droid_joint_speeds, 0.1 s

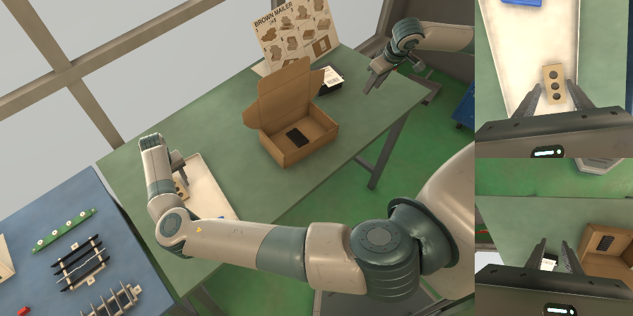R joints 63 54 -59 123 68 -98 60, 569 -292 1031, 26 0 -97, 0 100 0, 40. L joints 66 45 -69 59 74 -84 15, 709 480 877, -1 0 -100, -5 100 0, 68. Torso joints 791. Base. Camera 21 477 1869, 55 -21 -81, -51 -85 -13

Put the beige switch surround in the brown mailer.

[0.00, 0.00, 0.00, 0.00, 0.00, 0.00, 0.00, 0.69, -0.02, -0.01, 0.00, -0.04, -0.01, 0.03, -0.03, 0.47, 0.000, 0.000, 0.000, 0.00]
